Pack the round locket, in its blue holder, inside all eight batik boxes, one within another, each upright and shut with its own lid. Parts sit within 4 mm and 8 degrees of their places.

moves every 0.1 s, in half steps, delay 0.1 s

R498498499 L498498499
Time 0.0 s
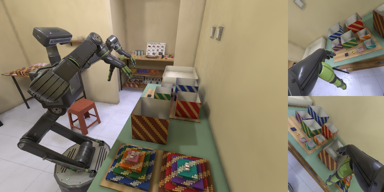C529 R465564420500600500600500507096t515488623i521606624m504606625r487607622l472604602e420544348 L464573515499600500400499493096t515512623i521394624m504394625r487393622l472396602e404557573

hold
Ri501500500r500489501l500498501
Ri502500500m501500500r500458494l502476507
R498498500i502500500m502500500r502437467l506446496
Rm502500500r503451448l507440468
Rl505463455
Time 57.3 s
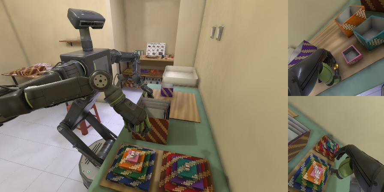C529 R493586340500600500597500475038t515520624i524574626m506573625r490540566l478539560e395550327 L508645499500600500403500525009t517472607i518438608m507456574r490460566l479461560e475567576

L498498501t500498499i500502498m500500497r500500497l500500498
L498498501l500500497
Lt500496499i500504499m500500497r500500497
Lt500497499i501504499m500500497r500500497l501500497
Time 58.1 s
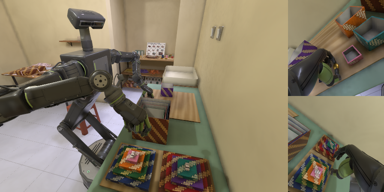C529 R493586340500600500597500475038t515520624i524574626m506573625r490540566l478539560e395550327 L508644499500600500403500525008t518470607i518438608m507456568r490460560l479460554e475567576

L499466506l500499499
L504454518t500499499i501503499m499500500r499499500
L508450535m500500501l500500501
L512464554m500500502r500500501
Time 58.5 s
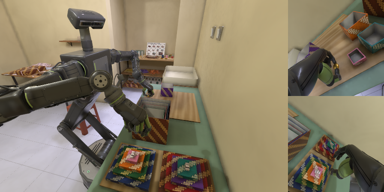C529 R493586340500600500597500475038t515520624i524574626m506573625r490540566l478539560e395550327 L509636502500600500403500525008t518470607i518438608m506456566r490459559l479459553e472563579

L514482564i500504498
L513494555
L509498541
L506500525
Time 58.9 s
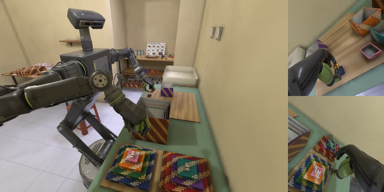C529 R493586341500600500597500475038t515520624i524574626m506573625r490540566l478539560e395550327 L512632513500600500403500525008t518470607i518438608m506456567r490459560l479460554e460557585

L503500512
L500500504
hold
hold
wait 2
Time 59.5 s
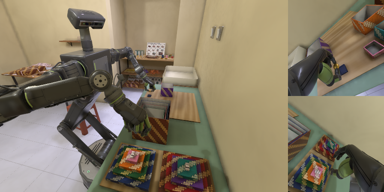C529 R493586340500600500597500475038t515520624i524574626m506573625r490540566l478539560e395550327 L513633516500600500403500525008t518470607i518438608m506456567r490459560l479460554e457556587

L496510500
L493522500500498500500
L496528500
L500528500
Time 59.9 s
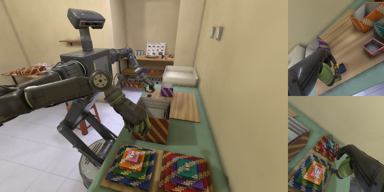C529 R493586340500600500597500475038t515520624i524574626m506573625r490540566l478539560e395550327 L512636516500600500403500524008t518470607i518438608m506456567r490459560l479460554e458557586

L500526500
L498524501
L498516501
L500508500
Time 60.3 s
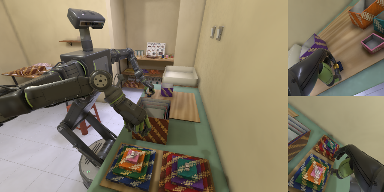C529 R493586340500600500597500475038t515520624i524574626m506573625r490540566l478539560e395550327 L512642516500600500403500524008t518470607i518438608m506456567r490459560l479460554e461559585

hold
hold
hold
Lt499499499i500502499
Lt500500499i500501500
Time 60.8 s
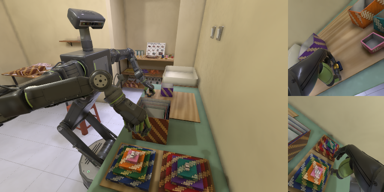C529 R493586340500600500597500475038t515520624i524574626m506573625r490540566l478539560e395550327 L512643516500600500403500524008t518470607i518438608m506456567r490459560l479460554e461559585

Lt500502500i500498500
Lt500505501i500495500
Lt499509501i499490499m500500502r500500502l500500501
Lt499506500i499492499m500500504l500500502
